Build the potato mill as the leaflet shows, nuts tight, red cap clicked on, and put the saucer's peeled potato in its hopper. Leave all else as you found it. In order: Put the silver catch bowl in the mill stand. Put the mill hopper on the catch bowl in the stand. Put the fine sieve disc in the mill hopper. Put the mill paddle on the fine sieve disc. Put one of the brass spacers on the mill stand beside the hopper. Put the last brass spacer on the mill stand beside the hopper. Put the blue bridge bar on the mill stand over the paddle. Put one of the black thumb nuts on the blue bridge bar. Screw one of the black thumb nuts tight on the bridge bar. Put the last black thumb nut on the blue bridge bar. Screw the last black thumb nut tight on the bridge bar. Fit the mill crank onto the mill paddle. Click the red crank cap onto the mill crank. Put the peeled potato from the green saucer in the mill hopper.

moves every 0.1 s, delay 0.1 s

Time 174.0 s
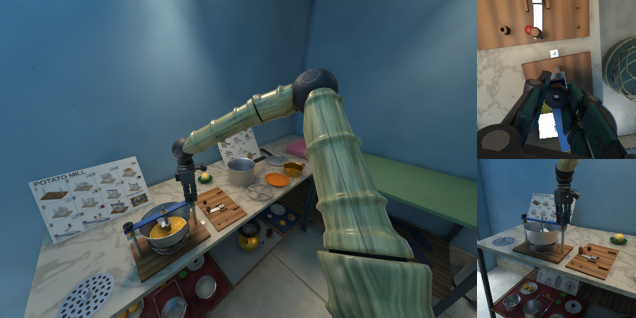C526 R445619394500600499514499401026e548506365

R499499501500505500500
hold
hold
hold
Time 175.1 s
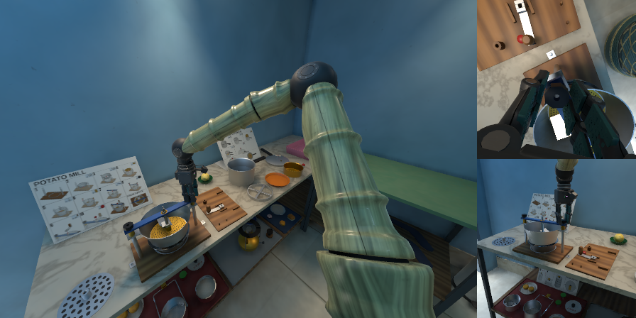C526 R445618394500600499499499400040e546504364

R500500500500460500500
R500501500500452500500
R499500500500449500500
R499500499500449500500
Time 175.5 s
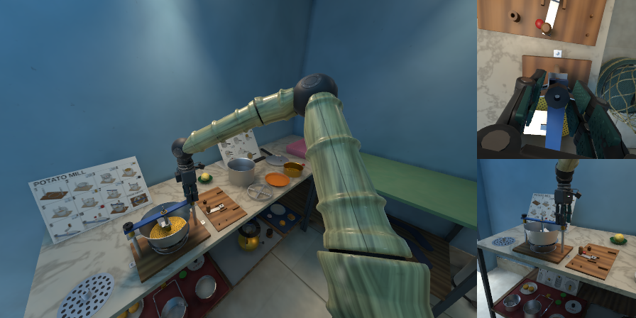C526 R445618394500600499556499417040e550510368

R500500499500449501500
R500500500500449501500
R500500500500449500500
R499500499500449500500
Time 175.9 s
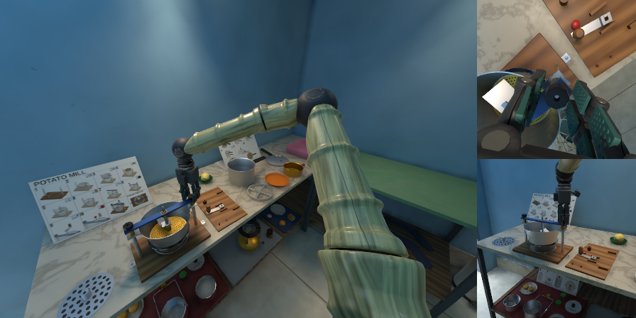C526 R445618394499600499598500481040e555519373

R499500499500449500500
R500500500500449501500
R500500500500449501500
R500500500500449500500
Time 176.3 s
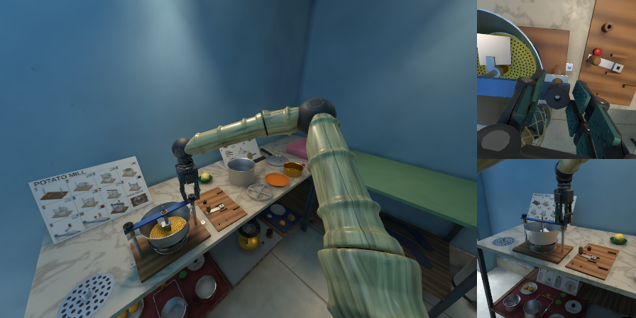C526 R445618394499600499583501556040e559526376

R499500499500449500500e505517507
R499500499500449500500
R500500500500453500500
R500500500500471500500
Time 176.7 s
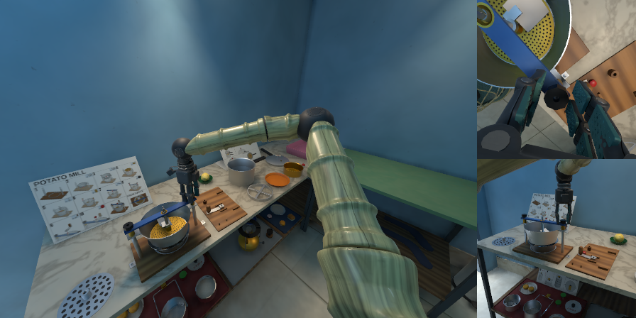C526 R445618394500600499519502598040e561533379

R499500499500490501500
hold
R500500499500500500500
R500500500500500500477
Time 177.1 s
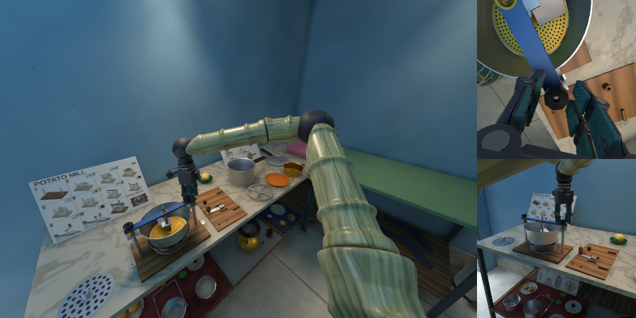C526 R445618394499600498502502600040e561535380

hold
hold
hold
R499499499500504500500
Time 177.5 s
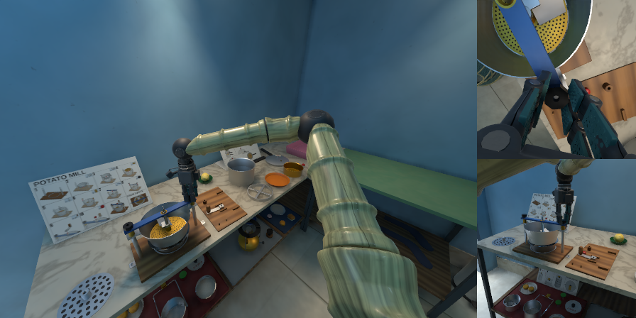C526 R445618394499600498502502600027e561535380

R499499500500522499500
R499499500500541499500
R499499499500550500500
R499499499500552500500e496488495
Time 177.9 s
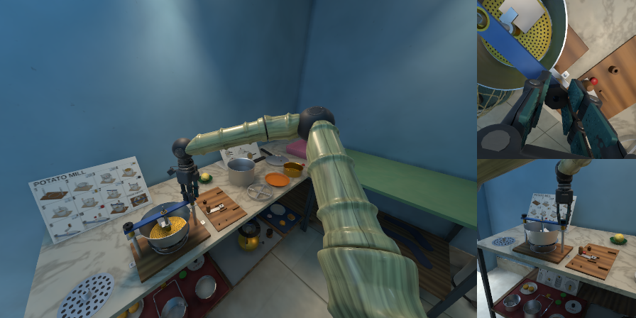C526 R445618394499600499543502590027e560532379

R499499499500552499500
R499499499500552499500
R499499499500552500500
R499499500500551500500
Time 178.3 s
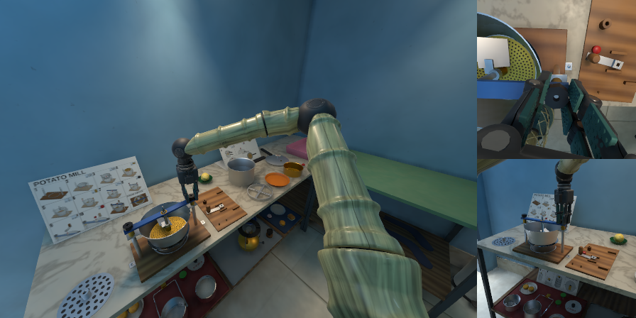C526 R445618394500600499594501535027e558526376

R499499500500539500500
R499499500500527500500
R500500500500500500500
hold
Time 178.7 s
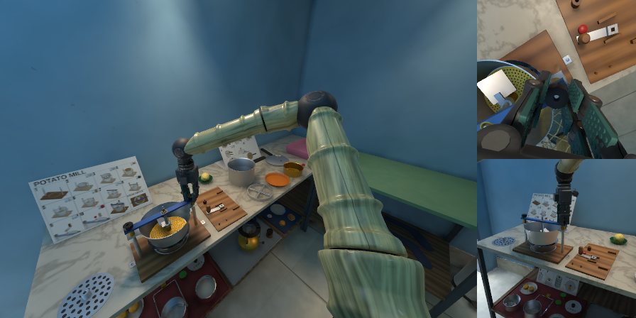C526 R445618394500600499600500491027e556521374

hold
hold
hold
R499500500500499500515
hold
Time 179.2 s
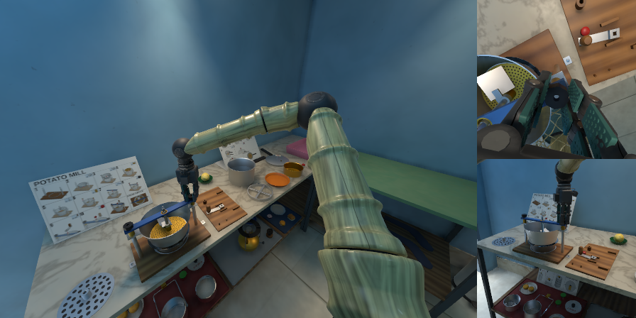C526 R445618394500600499600500497026e557521374

hold
hold
hold
R501491500
R501477500
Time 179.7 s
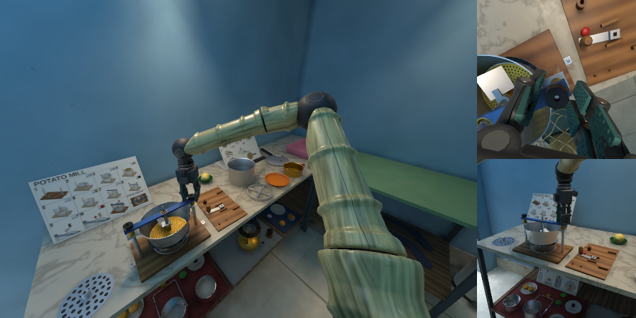C526 R445618394500600499600500497042e557522374

R505469505502495500500
R512471512506486500500
R520479521510475502500
R526489527513465503500
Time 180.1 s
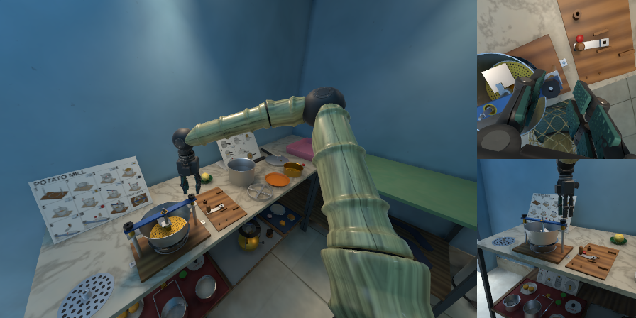C526 R448607397499600503600501508042e562518372

R528499528514460505500
R525506527514459508500
R522514523513460510500
R518521519511461512500
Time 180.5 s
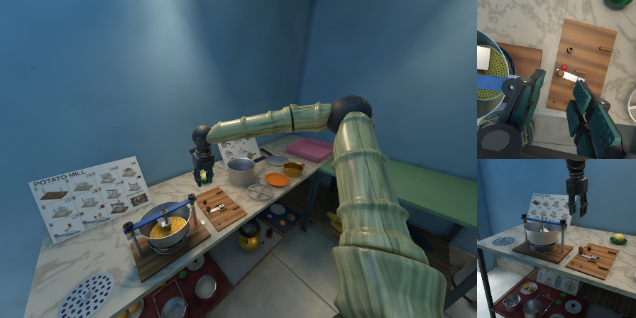C526 R459606409484597519579501561042e583526370

R514525516508464512500
R512526512506468512500
R510527510505470512500
R509525509503472511500
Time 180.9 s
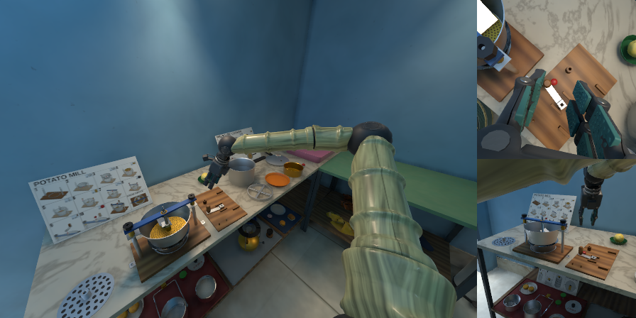C526 R466616416457589515535501594042e603545370

R508525509501473511500
R508524508500473511500
R509525508499474511500
R509526509498474511500
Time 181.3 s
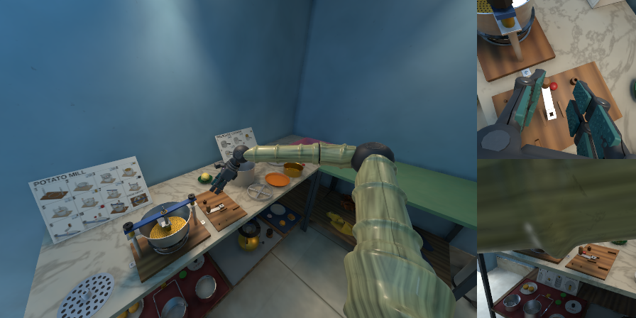C526 R470627420440580495493501600042e610561370

R510528509497473510500
R509526509497478508500
R508523508498487505500
R506516505500494502500
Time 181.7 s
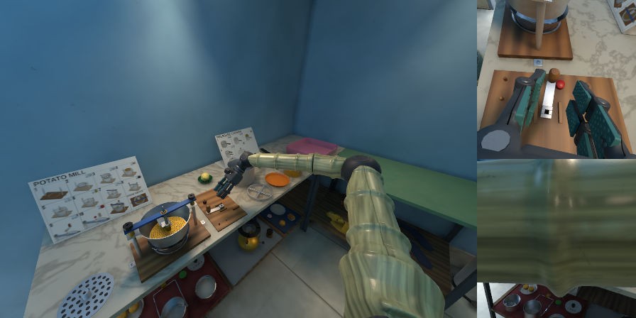C527 R475638424436570469457501590042e607574373

R503507502500498501500
hold
hold
R496511497501500499500
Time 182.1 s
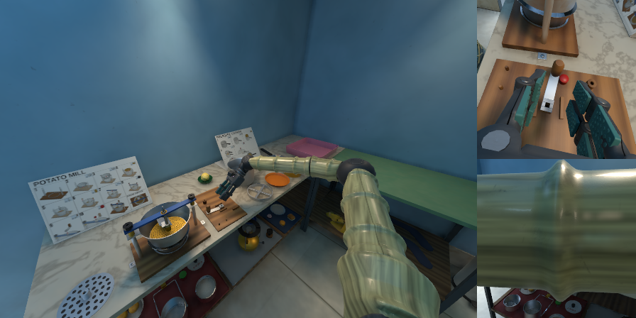C526 R477643426436568465452500588042e605577374

R493521494501500498500
R492526494500501498500
R493524495
R495519496
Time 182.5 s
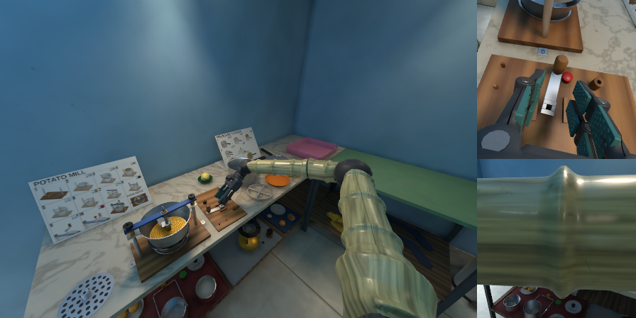C526 R475650425437570465452501588042e603579376

R496512497
R497506498
hold
hold
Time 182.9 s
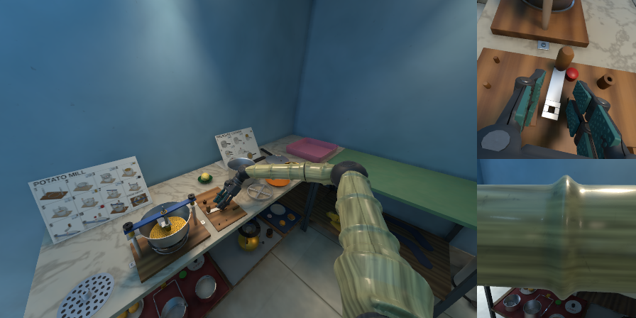C526 R473656424437570466453501588042e602581376

R499500500500500500460
R499500500500500500490
R499500500500500500490
R499500500500500500469
